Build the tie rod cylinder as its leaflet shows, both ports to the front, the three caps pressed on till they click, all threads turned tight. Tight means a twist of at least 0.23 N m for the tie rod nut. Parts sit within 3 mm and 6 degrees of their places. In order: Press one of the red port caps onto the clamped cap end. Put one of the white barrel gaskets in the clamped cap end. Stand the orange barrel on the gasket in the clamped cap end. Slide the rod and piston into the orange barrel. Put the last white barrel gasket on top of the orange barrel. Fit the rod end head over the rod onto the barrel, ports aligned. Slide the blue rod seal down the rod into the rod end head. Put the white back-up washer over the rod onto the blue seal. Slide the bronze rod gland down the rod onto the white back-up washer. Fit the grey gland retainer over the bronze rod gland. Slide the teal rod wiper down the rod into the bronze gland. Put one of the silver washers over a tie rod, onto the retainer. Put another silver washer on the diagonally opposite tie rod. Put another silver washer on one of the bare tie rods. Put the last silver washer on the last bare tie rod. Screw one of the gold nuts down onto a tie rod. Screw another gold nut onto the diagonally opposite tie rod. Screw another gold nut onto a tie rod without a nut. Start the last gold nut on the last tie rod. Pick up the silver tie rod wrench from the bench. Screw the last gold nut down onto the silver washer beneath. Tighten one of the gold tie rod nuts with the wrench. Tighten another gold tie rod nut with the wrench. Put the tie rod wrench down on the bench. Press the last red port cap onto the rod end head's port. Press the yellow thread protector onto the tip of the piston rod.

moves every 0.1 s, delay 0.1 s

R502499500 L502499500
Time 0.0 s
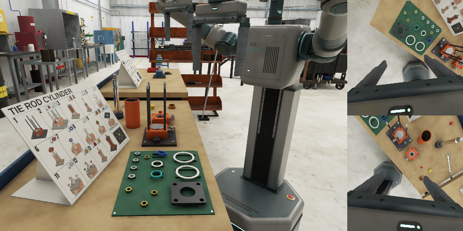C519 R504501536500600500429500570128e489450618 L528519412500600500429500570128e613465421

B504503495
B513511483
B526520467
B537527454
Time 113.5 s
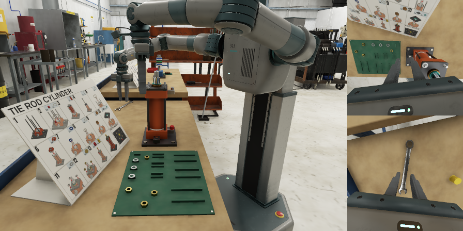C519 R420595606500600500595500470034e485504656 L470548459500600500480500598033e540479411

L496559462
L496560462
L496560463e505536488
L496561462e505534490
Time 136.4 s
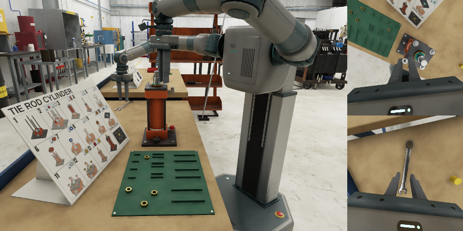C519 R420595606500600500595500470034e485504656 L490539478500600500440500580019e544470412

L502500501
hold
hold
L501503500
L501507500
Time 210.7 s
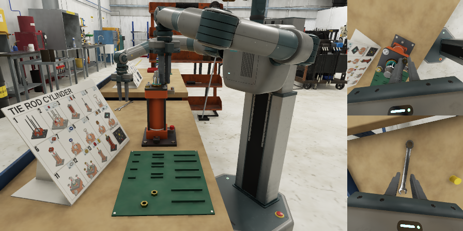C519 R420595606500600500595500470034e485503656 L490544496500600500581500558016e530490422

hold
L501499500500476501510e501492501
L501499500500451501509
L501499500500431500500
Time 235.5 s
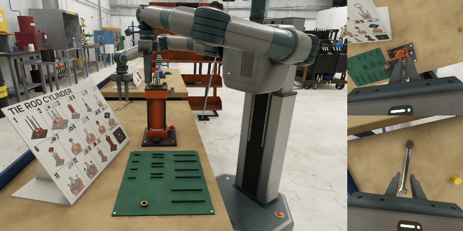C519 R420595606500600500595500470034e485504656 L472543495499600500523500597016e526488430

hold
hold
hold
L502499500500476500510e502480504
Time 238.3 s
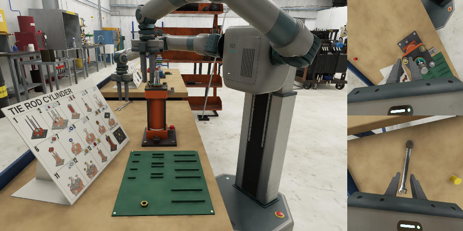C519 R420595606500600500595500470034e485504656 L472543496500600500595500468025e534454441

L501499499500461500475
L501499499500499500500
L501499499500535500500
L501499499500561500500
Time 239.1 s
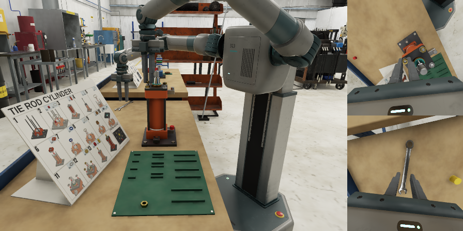C519 R420595606500600500595500470034e485504656 L473543496500600500580500441016e534457439

L500499499500581500500e491525489
L500499500500582500500
L500499500500582500500
L500499500500582500500
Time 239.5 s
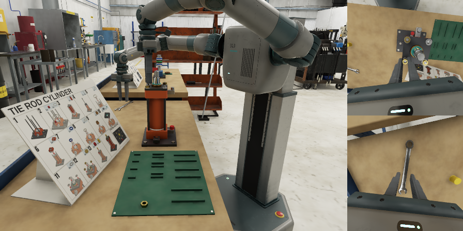C519 R420595606500600500595500470034e485504656 L473543495500600500505500400016e531464435

L500499500500581500500
L500499500500581500500
L500499500500582500500
L500499500500581500500
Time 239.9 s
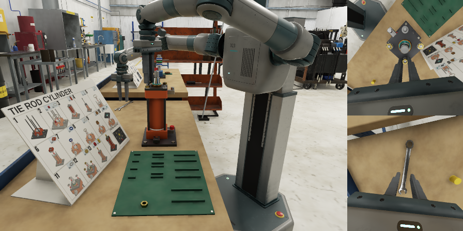C519 R420595606500600500595500470034e485504656 L473543495500600499426500433016e530472432

L500499500500580500500e495518498
L501499501500579500500
L501499501500578500500
L501499501500578500500
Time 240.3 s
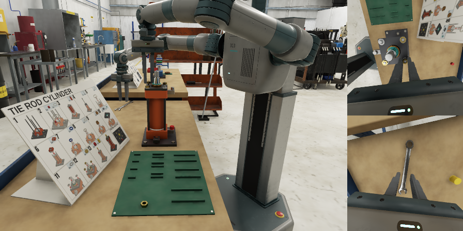C519 R420595606500600500595500470034e485504656 L472543495500600500400500502016e529476431

L501499501500578500500
L501499501500578499500
L501499501500578499500
L501499500500578500500
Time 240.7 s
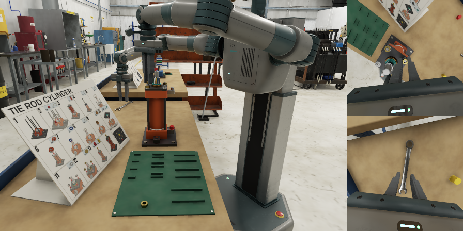C519 R420595606500600500595500470034e485504656 L472543495500600500435500576016e528481430

L501499500500578500500e497511501
L501499500500571500500
L501499500500550500500
hold
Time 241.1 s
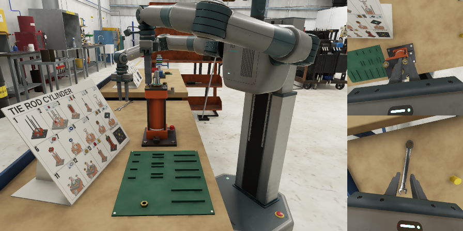C519 R420595606500600500595500470034e485504656 L472543495500600500521500598016e527485430

hold
hold
hold
hold
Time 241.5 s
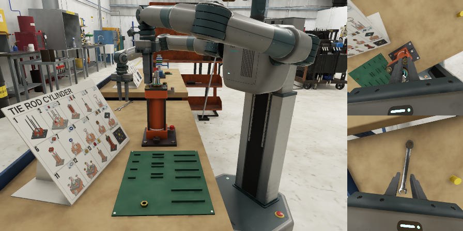C519 R420595606500600500595500470034e485504656 L472543495500600500536500593016e527485430

L501499500500477500510
L501499500500454500509
L502499500500434500500
L502499500500425500500
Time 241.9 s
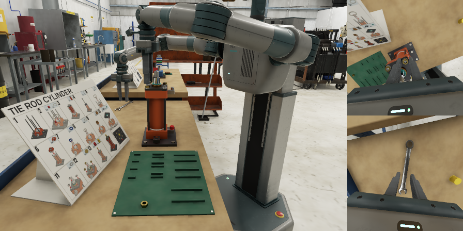C519 R420595606500600500595500470034e485504656 L472543495500600500510500600025e527484430

L502498500500421501500
L502498500500420501500e502486503
L502499500500420501500
L502499500501420500500
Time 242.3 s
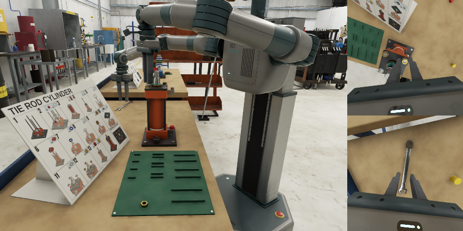C519 R420595606500600500595500470034e485504656 L472543496500600500432500573025e528480431

L502499499501419500500
L501499499501419500500e503484505
L501499499500419500500
L501498500500419501500
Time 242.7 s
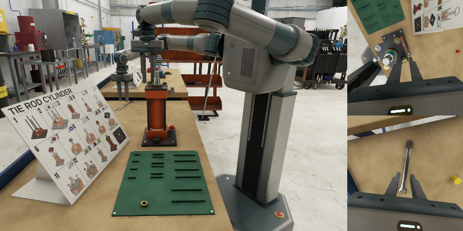C519 R420595606500600500595500470034e485504656 L472543495500600500400500495025e529475432

L502499500500420501500
L502499500500420501500
L502499499500420501500
L502499500501419500500e504480509
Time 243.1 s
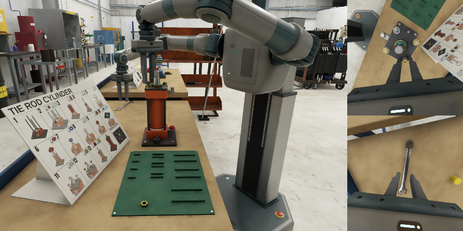C519 R420595606500600500595500470034e485504656 L472543496500600500439500421025e530469433

L501499500501419501500
L501498499500419500500
L501498499500420500500
L501498499500420500500
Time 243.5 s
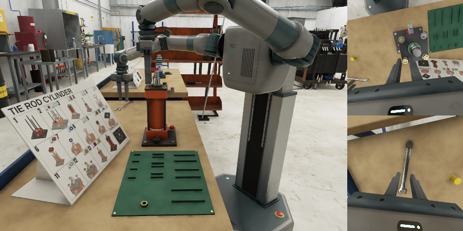C519 R420595606500600500595500470034e485504656 L472543496500600500511500401025e532463435

L502499500500420501500
L502499500500419501500
L502499500500419501500
L501498499500422500500e506476521
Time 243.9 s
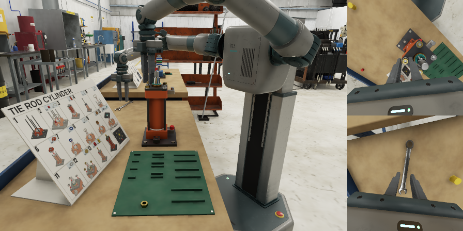C519 R420595606500600500595500470034e485504656 L472543496500600500589500454025e534454441

L501498499500441500500
L501499499500468500475
L502499500500507500500
L501499499500541500500
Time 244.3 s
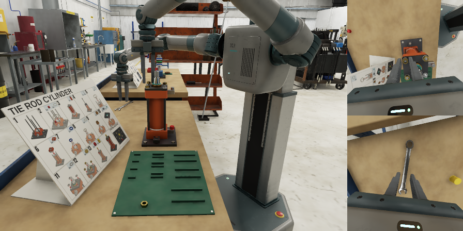C519 R420595606500600500595500470034e485504656 L472543496500600500599500511025e536450444

L501499499500565500500
L501500499500576500500
L501500500500580501500
L501500500500581500500
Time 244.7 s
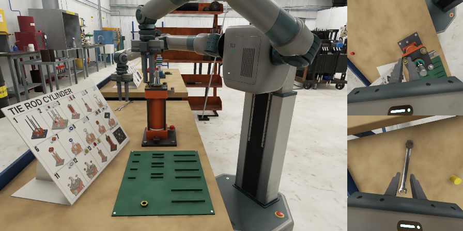C519 R420595606500600500595500470034e485504656 L472543495500600499586499449016e533457439

L501500500501581500500
L501500500501582500500
L501500500500582500500
L501500500500582500500e493524493
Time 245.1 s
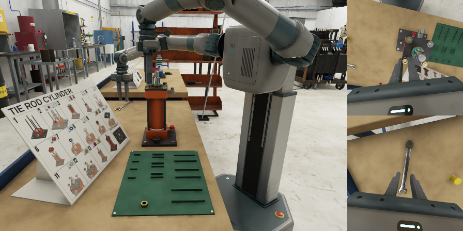C519 R420595606500600500595500470034e485504656 L472543495500600500515500401016e531465435

L501500500500581500500
L501500500500581499500
L501500500500582499500
L501500500500582499500
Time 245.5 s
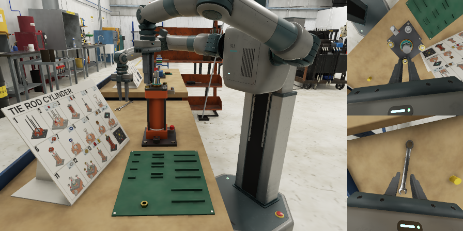C519 R420595606500600500595500470034e485504656 L472543495500600500433499426016e530471432

L501500500500581500500
L501500500500579500500e495517498
L501500500500578500500
L501500500500578500500
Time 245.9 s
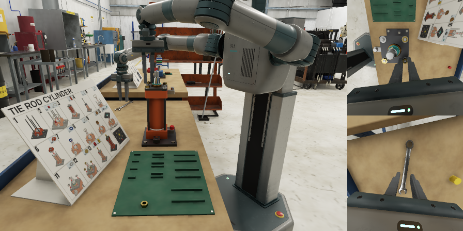C519 R420595606500600500595500470034e485504656 L472543495500600500400500504016e528477431

L501500500500578500500
L501500500500578500500
L501500500500578500500
L501500500500578500500
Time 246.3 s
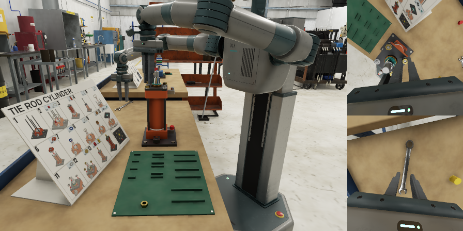C519 R420595606500600500595500470034e485504656 L472543495500600500436500577016e527482430

L501500500500578500500
L501500500500578500500
L501500500499567500500
L501500500500545500500
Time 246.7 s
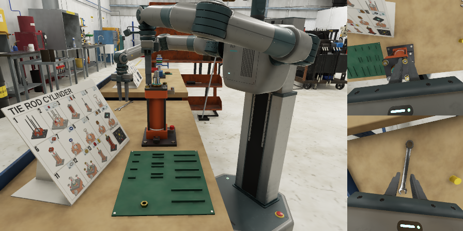C519 R420595606500600500595500470034e485504656 L472543495500600500505500600016e527485430

hold
hold
L501500500500503500500
hold
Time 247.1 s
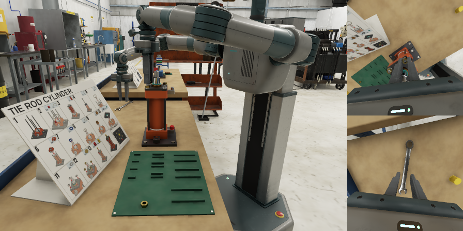C519 R420595606500600500595500470034e485504656 L472543495500600500543500590016e526487430

hold
hold
L501500500500477500510e500494503
L501500500500454500509
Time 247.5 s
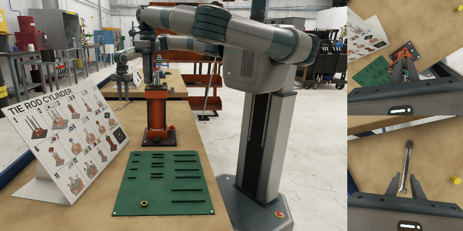C519 R420595606500600500595500470034e485504656 L472544495500600500540500592022e526486430

L501499500500434500500
L501498500500425500500
L502498500500421500500
L502499499500420500500
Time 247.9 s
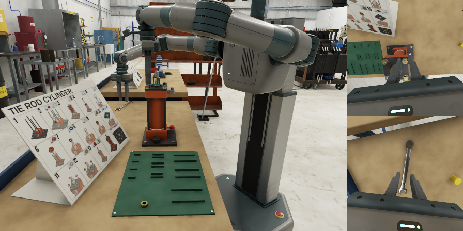C519 R420595606500600500595500470034e485504656 L472544496500600500467500594025e527482430

L502499499500420500500
L502499500500420501500
L501499500500419501500e502486504
L501499500500419501500
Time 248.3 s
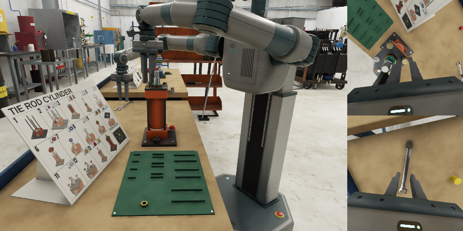C519 R420595606500600500595500470034e485504656 L472544495500600499406500535025e528479431

L501499500501419501500
L502499499501420501500e503483505
L502499499501420500500
L502498499501420500500
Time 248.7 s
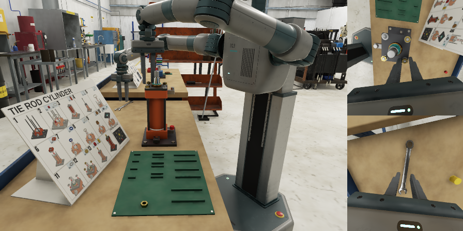C519 R420595606500600500595500470034e485504656 L472544496500600500408500461025e529475432

L501498500500419500500
L501499500500419501500
L501499500500419501500
L502499500500420501500e505478510
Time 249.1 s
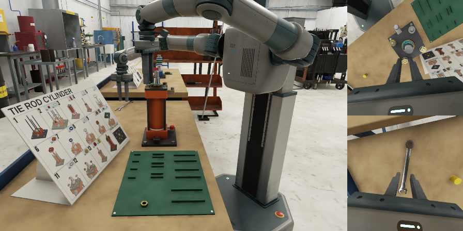C519 R420595606500600500595500470034e485504656 L472544496500600500482500402025e531467434

L502499499500420500500
L502498499500419500500
L501499499501419500500
L501498500500419501500
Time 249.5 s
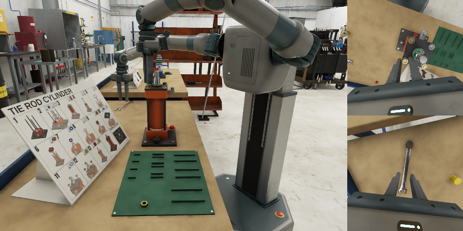C519 R420595606500600500595500470034e485504656 L472544496500600500564500423025e533460437

L501499500500420501500
L502499500500422500500e506476521
L502499499500441500500
L501498499500468500475
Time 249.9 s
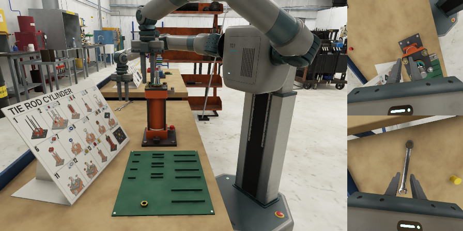C519 R420595606500600500595500470034e485504656 L472544496500600500600500494025e535452442

L501498499500507500500
L501499499500541500500
L501499499500565500500
L501499499500576500500
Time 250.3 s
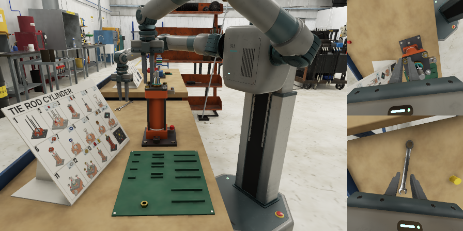C519 R420595606500600500595500470034e485504656 L473544496500600500596499471016e534454441

L501499499500580500500
L500499499501581500500
L500499500501582500500
L500499500501582500500
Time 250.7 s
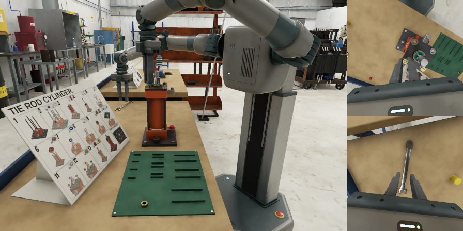C519 R420595606500600500595500470034e485504656 L473544496501600499539499408016e532463436

L500499500501582500500
L500499500501581500500e494522493
L500499500501581500500
L500499500501581500500
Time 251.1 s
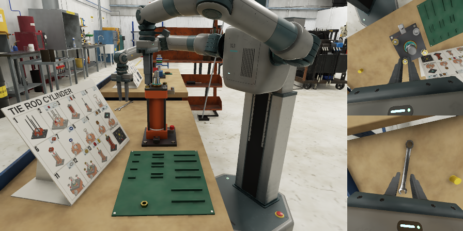C519 R420595606500600500595500470034e485504656 L473544495501600499464500407016e530468434

L500499500501581500500
L500499500501580500500
L500499500501579500500
L501499500501578500500
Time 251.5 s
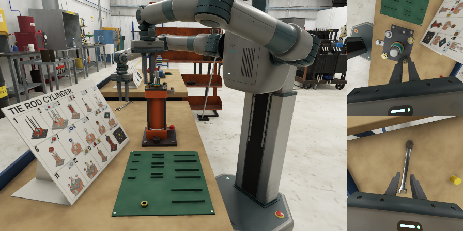C519 R420595606500600500595500470034e485504656 L472544495500600499402500478016e529476431

L501499501500578500500e496515499
L501499501500578500500
L501499501500578500500
L501499501500578500500
